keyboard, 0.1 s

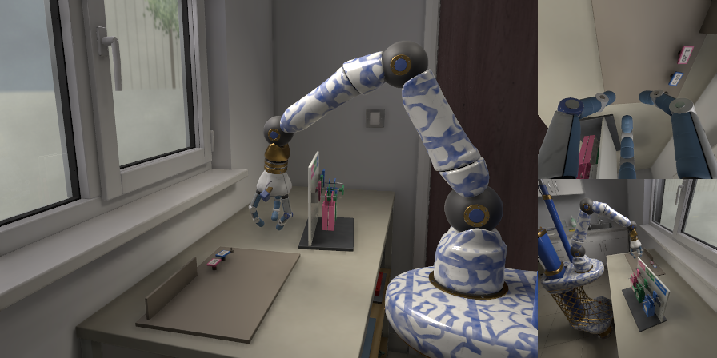R 0 353 1121, -8 98 20, -70 -20 69, 39, tips 0 -28 147, 24 14 146, -24 13 146. Base. Camera 1351, 0 21 98, 100 2 0

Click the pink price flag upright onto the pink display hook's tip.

> a22 f7 s4 l1
